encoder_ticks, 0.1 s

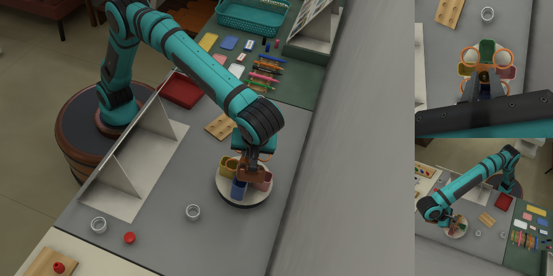R joints 15 24 70 14 99 48, 836 -152 177, -15 29 -95, 88 47 0, 20. Base. Camera 1049 -690 932, -35 52 -78, 81 58 3
2218,2321,2841,2206,3174,2591,20,0,0,2048

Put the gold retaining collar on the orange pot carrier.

2218,2322,2841,2206,3174,2591,32,0,0,2048
